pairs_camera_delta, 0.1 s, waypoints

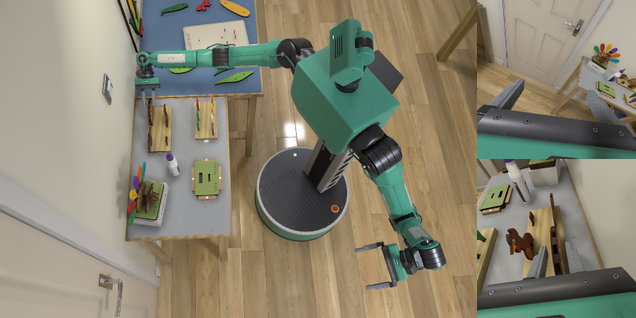R -426 -263 1886, 4 98 20, -100 5 -3, 31. L 414 360 1297, -88 30 35, -25 -95 19, 110. Base. Camera 1734, 1 -39 -92

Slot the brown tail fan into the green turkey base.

R: position x=+2 y=+21 z=+4 rotation rx=+0.0 ry=+0.3 rz=-0.1 | L: position x=+1 y=+0 z=+0 rotation rx=+0.0 ry=-0.1 rz=+0.0 | base forward=+0 left=+0 turn_left=+0.0
